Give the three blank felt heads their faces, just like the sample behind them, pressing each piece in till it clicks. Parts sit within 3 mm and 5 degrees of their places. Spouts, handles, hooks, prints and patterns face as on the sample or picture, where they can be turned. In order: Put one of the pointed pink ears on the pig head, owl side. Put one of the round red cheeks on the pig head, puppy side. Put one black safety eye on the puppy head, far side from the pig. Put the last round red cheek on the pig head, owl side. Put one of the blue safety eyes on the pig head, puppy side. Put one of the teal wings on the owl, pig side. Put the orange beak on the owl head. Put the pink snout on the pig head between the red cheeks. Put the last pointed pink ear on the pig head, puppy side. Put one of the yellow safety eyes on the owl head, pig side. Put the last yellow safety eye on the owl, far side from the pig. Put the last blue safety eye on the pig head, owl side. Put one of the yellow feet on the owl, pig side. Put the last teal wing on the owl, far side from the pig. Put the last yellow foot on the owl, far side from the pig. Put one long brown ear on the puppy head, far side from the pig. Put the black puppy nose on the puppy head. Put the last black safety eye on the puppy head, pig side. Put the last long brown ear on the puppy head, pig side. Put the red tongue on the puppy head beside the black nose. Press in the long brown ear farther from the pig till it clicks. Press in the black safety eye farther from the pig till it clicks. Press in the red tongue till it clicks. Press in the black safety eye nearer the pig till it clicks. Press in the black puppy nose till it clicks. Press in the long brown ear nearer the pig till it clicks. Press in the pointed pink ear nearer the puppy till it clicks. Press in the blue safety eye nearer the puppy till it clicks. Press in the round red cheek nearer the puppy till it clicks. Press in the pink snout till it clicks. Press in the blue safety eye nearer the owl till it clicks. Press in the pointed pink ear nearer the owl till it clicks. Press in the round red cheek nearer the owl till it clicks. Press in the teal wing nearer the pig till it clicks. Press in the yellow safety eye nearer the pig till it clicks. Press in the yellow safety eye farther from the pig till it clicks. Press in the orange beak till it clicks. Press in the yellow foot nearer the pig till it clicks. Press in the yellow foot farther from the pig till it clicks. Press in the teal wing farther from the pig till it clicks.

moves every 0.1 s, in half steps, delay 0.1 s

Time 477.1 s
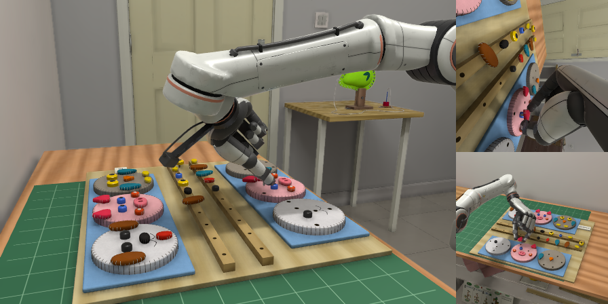C516 R518564439567570524468499595010t522543677i522586678m509563597r486558586l469557578e589503417

hold
hold
R502500502497500505500
R505502503493500507500
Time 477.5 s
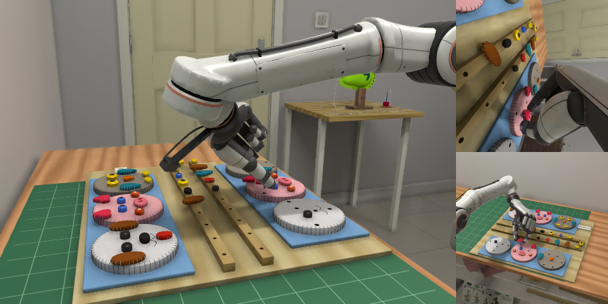C516 R518564439568570524468499595011t522543677i522587678m509563597r486558586l469557578e589503417

R503502506493500507500
R503502504495500507500
R502500502497500505500
hold
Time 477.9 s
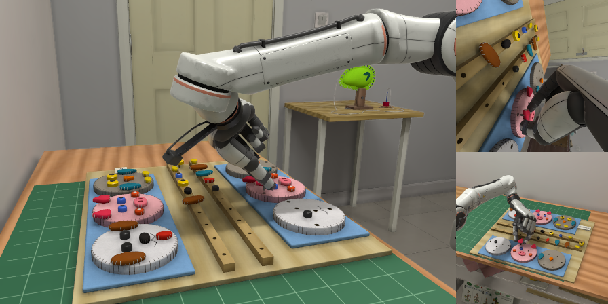C516 R519566440564574520468501595011t522543677i522587678m509563597r486558586l469557578e591498419

hold
hold
R500504500
R500510500
R502510500
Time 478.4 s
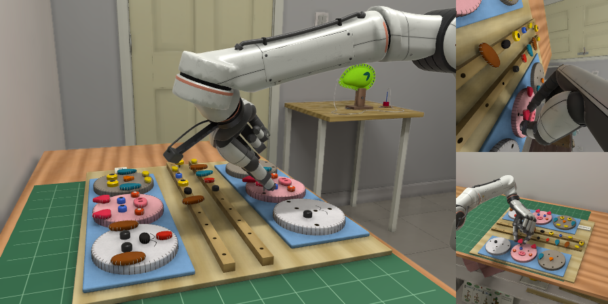C516 R518567440564575520468502595011t522543677i522587678m509563597r486558586l469557578e591499419

R502508502
hold
hold
hold
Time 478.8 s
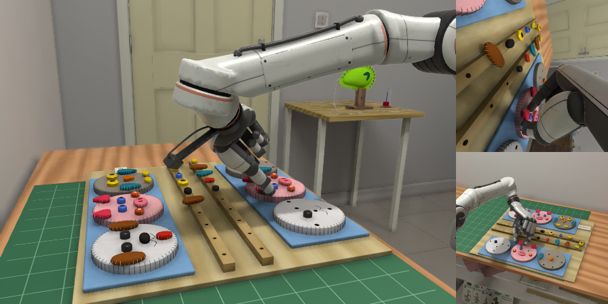C516 R518568440564575520468502595011t522543677i522587678m509563597r486558586l469557578e591499419

Rt500503499i500498499
Rt500501500i500499500
Rt500499500i500501500
Rt500499500i500501500
Rt500498500i500502500
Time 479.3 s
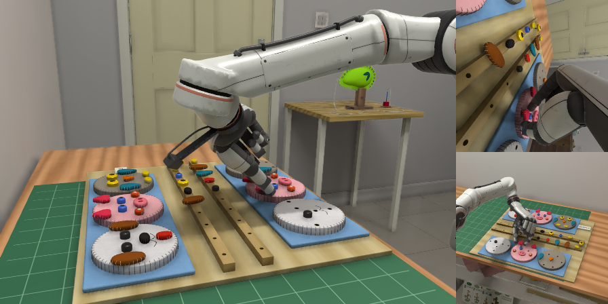C516 R518568440564575520468502595013t521541677i522588678m509563597r486558586l469557578e591499419

Rt500497500i499503500
Rt500495500i499507500m500500501r500500501l500500501
Rt500495500i499508500m500500503r500500503l500500502
Rm500498505r500498504l501498504
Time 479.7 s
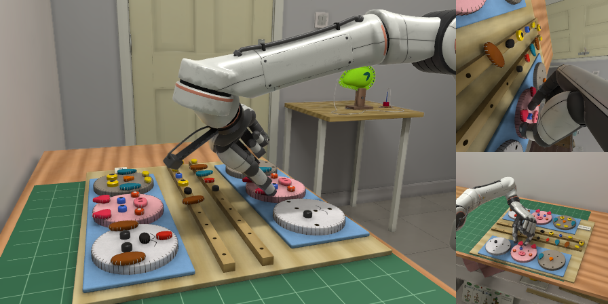C516 R518568440564575520468502595019t521537677i521592678m509563598r486558587l469557579e591499419

Rm500499505r500498504l501498504
Rm500499504r500499504l501499504
Rm500501503r500500503
hold
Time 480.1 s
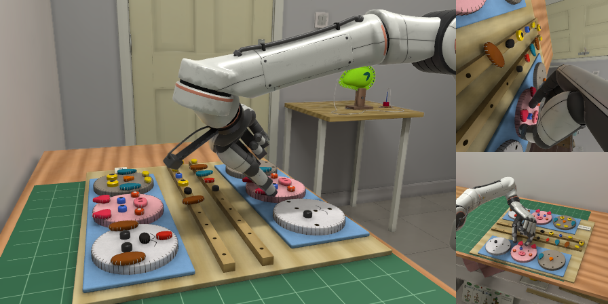C516 R518568440564575520468502595023t521535677i521597678m509561603r486557592l469555583e591499419

Rr500500501
Rr500500501
hold
Rt500501500
R500496500
R498484502
R495470509498498502500
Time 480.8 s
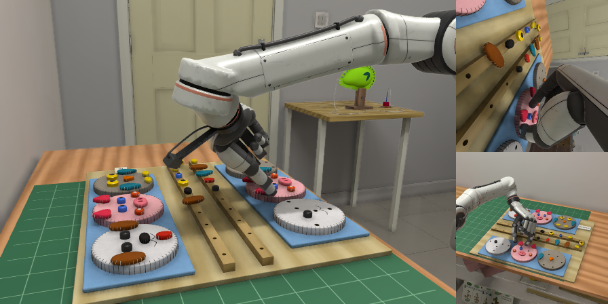C516 R518568440564575520468502595023t521536677i521598678m509562605r486557594l470555584e591499419

R477466532498494513500
R459470556496490521500
R447482570492488526500
R439490582493488528500
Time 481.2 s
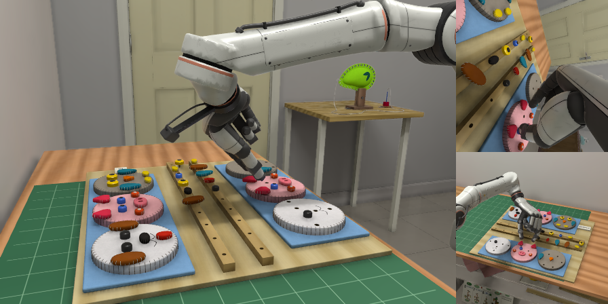C516 R509562451552582521462501592023t521536677i521598678m509562605r486557594l470555584e594494424

R437494582491486530500
R437496582491486532500
R437494584491486532500
R437496582489484530500
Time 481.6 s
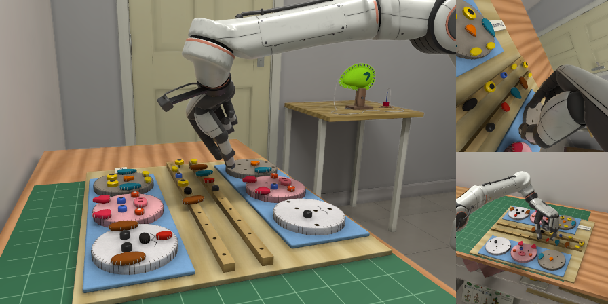C516 R494562469533592519453498588023t521536677i521598678m509562605r486557594l470555584e596490433

R437494584489484530500
R439496584489486532500
R439496582487486533500
R441498581487484531500
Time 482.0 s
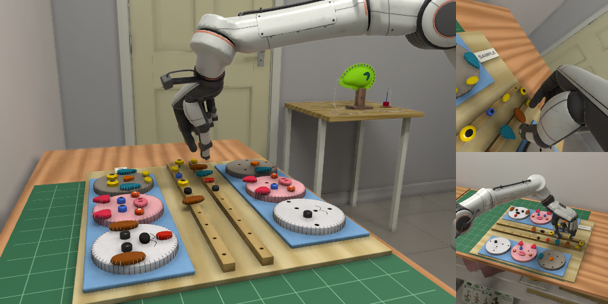C516 R479562486512599513444496583023t521536677i521598678m509562605r486557594l470555584e597489443

R451502567490486526500
R464508551492490522500
R477510530
R489514518499498506500
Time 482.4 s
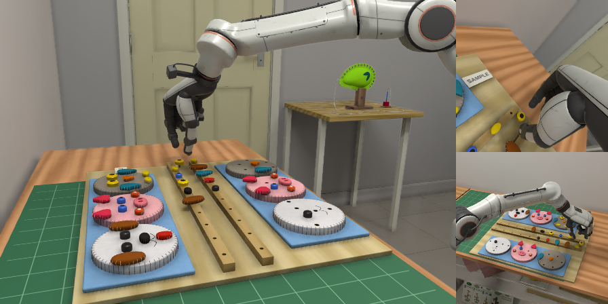C516 R471563497499600507438494579022t521536677i521598678m509562605r486557594l470555584e597490449

hold
R500502502
hold
hold
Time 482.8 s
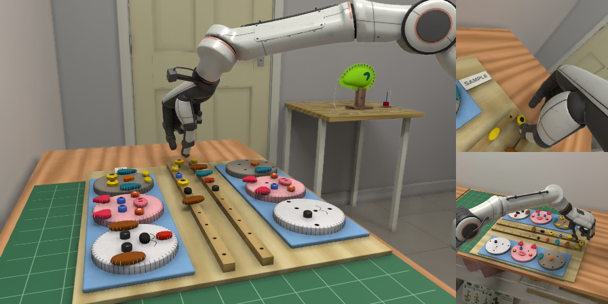C516 R469565498497600506438493578022t521536677i521598678m509562605r486557594l470555584e596491450

R502510498
R504520497
R504526499
R502524500
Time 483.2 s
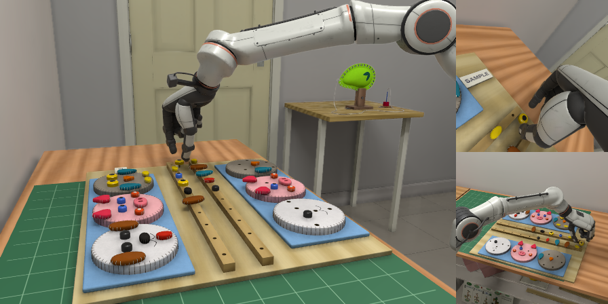C516 R470569498497600507438493578022t521536677i521598678m509562605r486557594l470555584e596492450

R502520500
R502516500
R502508500
hold
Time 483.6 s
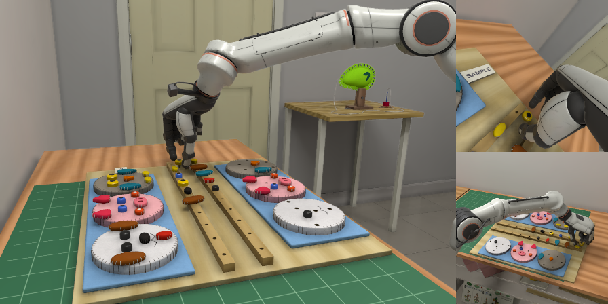C516 R470573498497600507438493578022t521536677i521598678m509562605r486557594l470555584e595492450

hold
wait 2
Rt500504500i500496500
Rt500506500i500494500
Ri500494500
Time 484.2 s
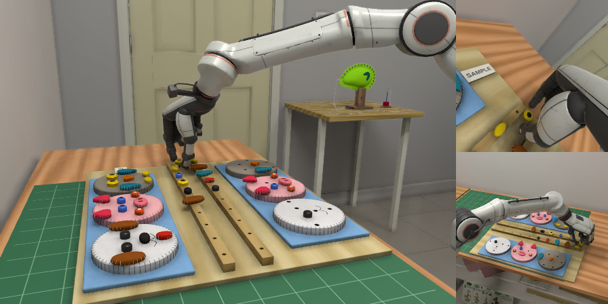C516 R470573498497600507438493578020t521538677i521596678m509562605r486557594l470555584e595492450

Rt500505500i500493500
Rt500505500i501494500
Rt500505500i501493500
Rt500505500i501493500
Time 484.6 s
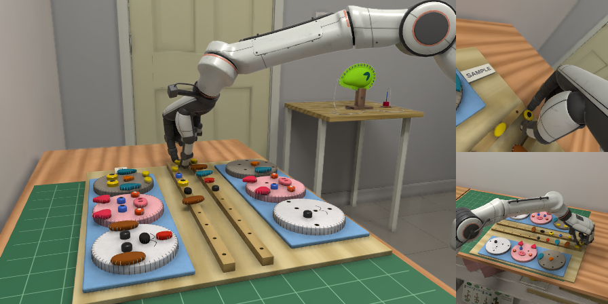C516 R470573498497600507438493578010t521544677i522588679m509562605r486557594l470555584e595492450

Rt500502499i500497499
Rt500506498i500494498m500500498r500501498l501501498
Rt501507497i501494497m500499495r500500496l501501496
Rt501509498i501493498r500500496
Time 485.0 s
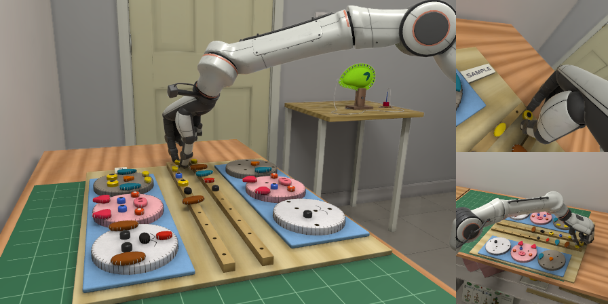C516 R470573498497600507438493578008t521545677i522586678m509562603r486557592l470556583e595492450

R502490500m500500495r500500496l501501496
R502482500t501507499m500500495r500500496l501501497
R502470498i501492498r500501496l500501497
R504462497m500500496r500501496l500501497
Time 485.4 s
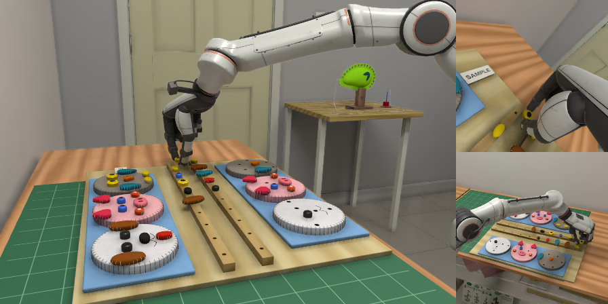C516 R469570498497600507438493578007t521545677i522586678m510562597r486557587l470557578e596492450

R513458494500494500500i501493498m500500496r500501496l500501497
R521462490500488500500
R521474492500478500500m500501497r499501497l500501498
R517488495500468500500
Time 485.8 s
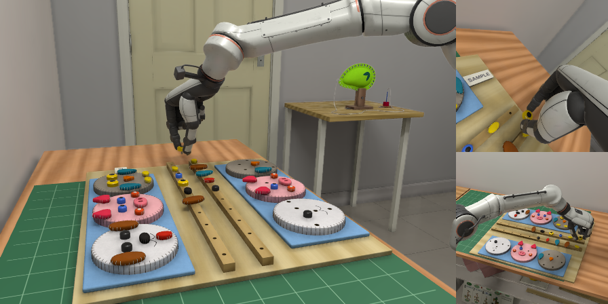C516 R473563497496600506431493572008t522545677i522586678m510562593r486558583l469558575e601486450

R517494495500464500500r499502499l500500499
R519494493498464502500
R519494493498462502500
R521494492498462500500
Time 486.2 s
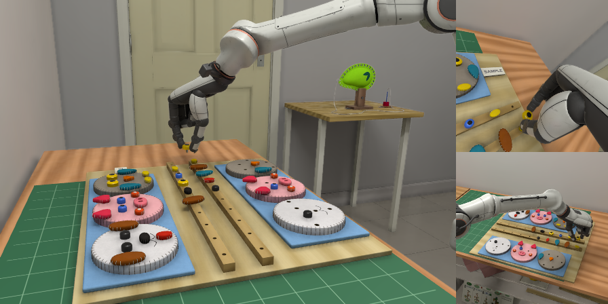C516 R476562495494600505414492550008t522545677i522586678m510563592r485560582l469559574e608480452

R521496490498462500500
R523496490498462502500
R523498492498464500500
R525498490498464500500
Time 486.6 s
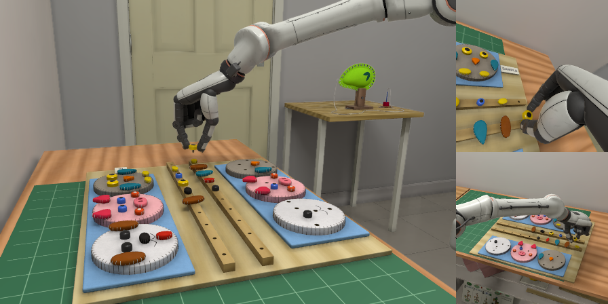C516 R480562493493600504404492527008t522545677i522586678m510563592r485560582l469559574e612478453

R523500490498462500500
R523498490498462500500
R523498492498464500500
R525498490498464500500
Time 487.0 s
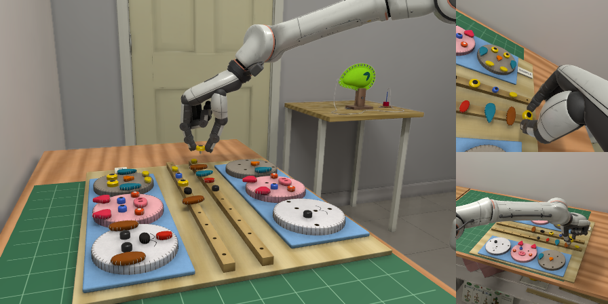C516 R484562491493600502400493499008t522545677i522586678m510563592r485560582l469559574e614476456

R525498490498462500500
R523498490498462498500
R523498490498464498500
R525498490498462498500
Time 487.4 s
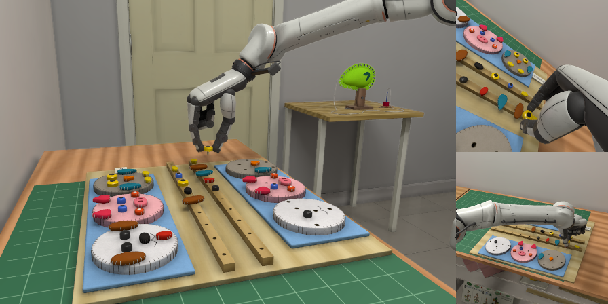C516 R489562489492600500404493471008t522545677i522586678m510563592r485560582l469559574e615477459

R523498490498462498500
R523500490498464498500
R525500490498462498500
R525500490498462498500
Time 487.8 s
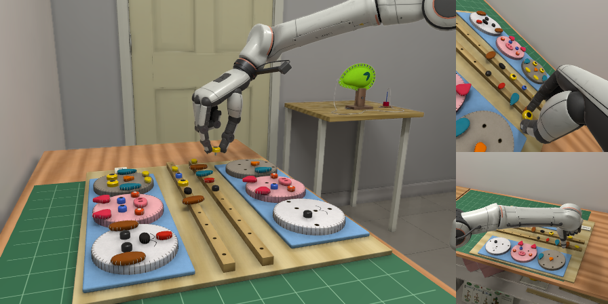C516 R494562487493600498418493443008t522545677i522586678m510563592r485560582l469559574e612480463

R525500490498462498500
R523500490498464498500
R522500488498464498500
R524500488499462496500
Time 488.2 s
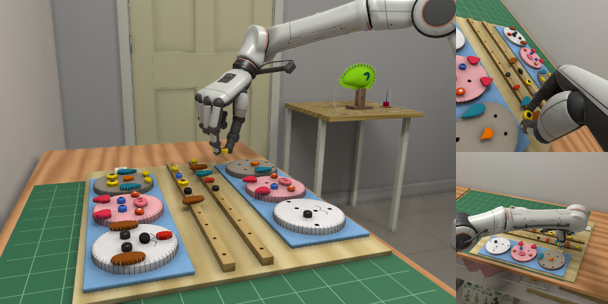C516 R499562484493600495437492423008t522545677i522586678m510563592r485560582l469559574e609485466

R523498490499462496500
R522500488500462498500
R522502488500464498500
R522500488499462496500
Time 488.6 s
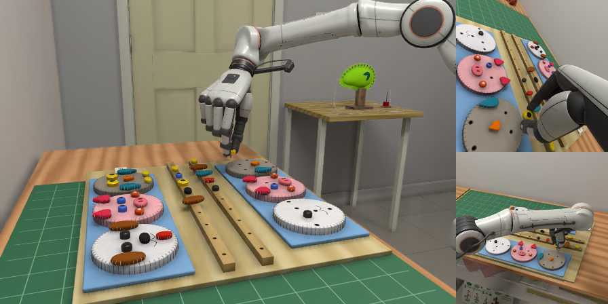C516 R504562482495600495461493408008t522545677i522586678m510563592r485560582l469559574e604490468

R521500490499462496500
R519502491499464496500
R517502491499464496500
R517502491499464496500
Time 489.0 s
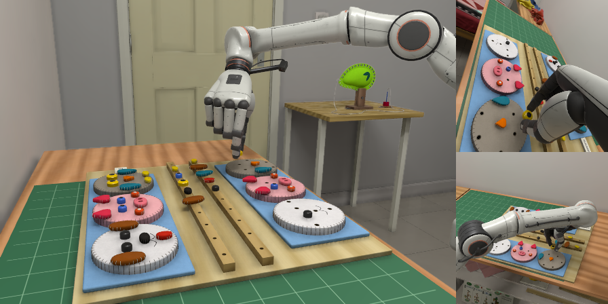C516 R507562480497600493488493401008t522545677i522586678m510563592r485560582l469559574e599497470

R517504491499470496500
R516506489500476498500
R515510491
R515512493499496496500
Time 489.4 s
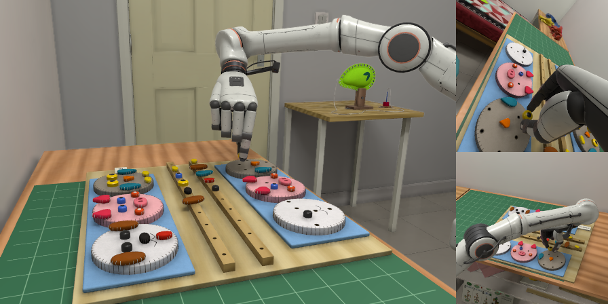C516 R510563479498600493505493400008t522545677i522586678m510563592r485560582l469559574e596501470

hold
hold
R504498497
hold
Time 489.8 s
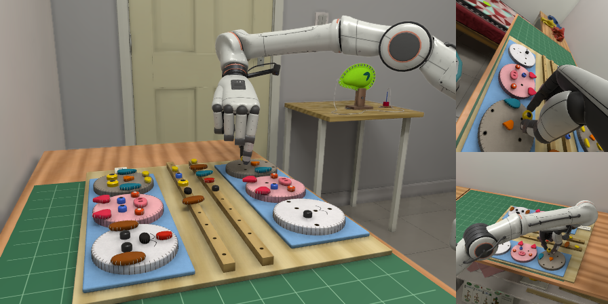C516 R511565478500600493506493400008t522545677i522586678m510563592r485560582l469559574e596500469

hold
R502506500
R500512498
R500512498
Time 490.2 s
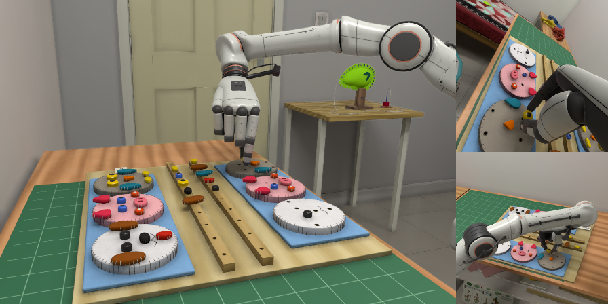C516 R511566478500600493506493400008t522545677i522586678m510563592r485560582l469559574e596500469

R502508498
R504506499
R502504500
R502502500
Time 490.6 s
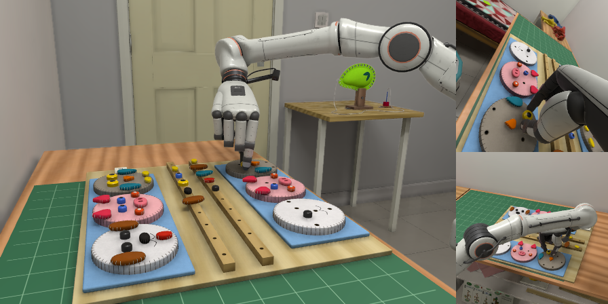C516 R511568478500600493506493400008t522545677i522586678m510563592r485560582l469559574e596501469

hold
hold
Rt500504499i500497499
Rt499500500i500499500
Rt500499500i500501500
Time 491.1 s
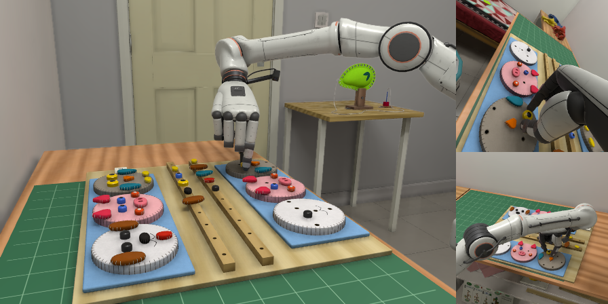C516 R511568478500600493506493400008t522545677i522586678m510563592r485560582l469559574e596501469

Rt500498500i500501500
Rt500497500i500502500
Rt500496500i499503500
Rt500490500i499509499m500498504r500498503l500499502
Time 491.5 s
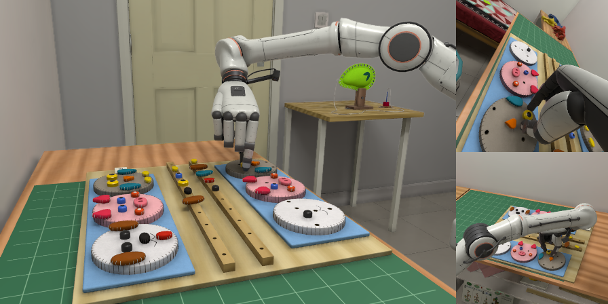C516 R511568478500600493506493400011t521544677i522588679m510563592r485560582l469559574e596501469

Rt500488500m500497506r501496505
Rt500488500m500497507r500498509l501496505
Rt500491500m499501508l502497505
Rr500501505l501498505
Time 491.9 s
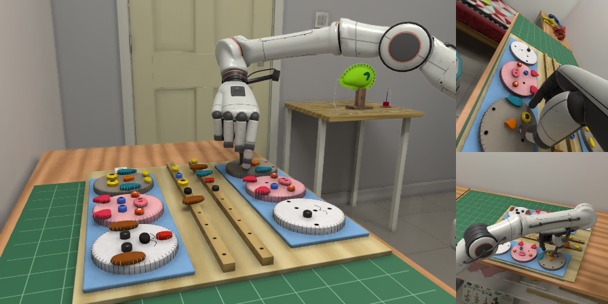C516 R511568478500600493506493400023t522534676i521597678m510560598r486557589l469556578e596501469

Rm499502505r500500503
Rr500500502l501500503
Rt499499501m500500503r500500502l501500502
Rl501500502
Rt499500501l500501502
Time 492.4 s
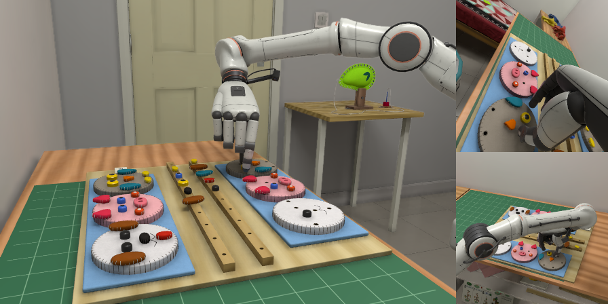C516 R511568478500600493506493400027t522532676i521598678m509561605r486557594l470555583e596501469

R502498500t499501500
R504486497
R503470493500502502500t500502500
R504468485500512502500t500503500
R506478479500524500500
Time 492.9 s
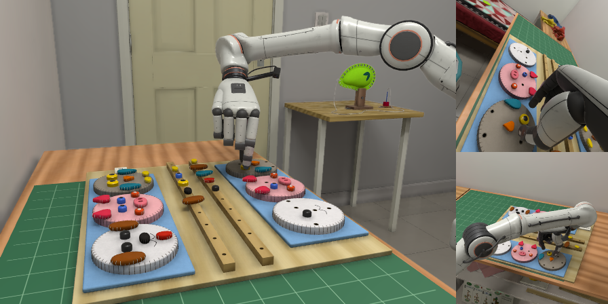C516 R511565478500600493505493400025t521533677i521598678m509561605r486557594l470555585e597499469

R507486481500532500500
R506490487500536502500
R506494489500536502500
R506494487500538502500
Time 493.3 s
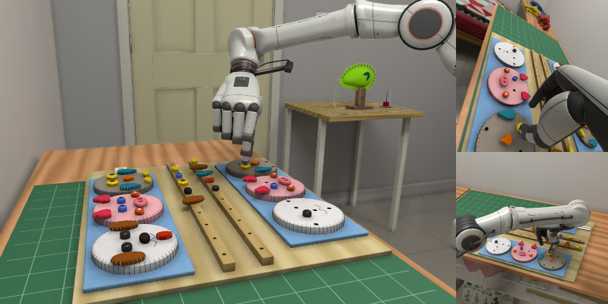C516 R512563474499600494480494402023t521535677i521598678m509561605r486557594l470555585e607485464

R505494485500538502500
R505494485502538502500
R505494483502538502500
R507494483500538502500
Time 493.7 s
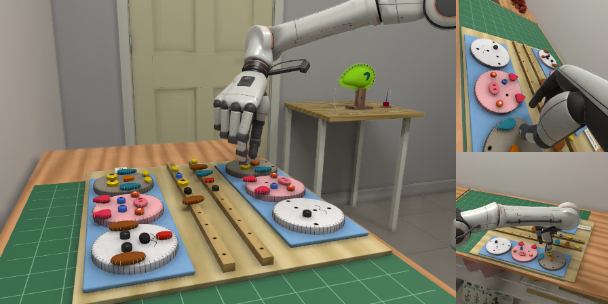C516 R513562471498600495456495410023t521535677i521598678m509561605r486557594l470555585e614478461

R507496483500538502500
R505498481502538502500
R505498481502536502500
R507496481500536502500
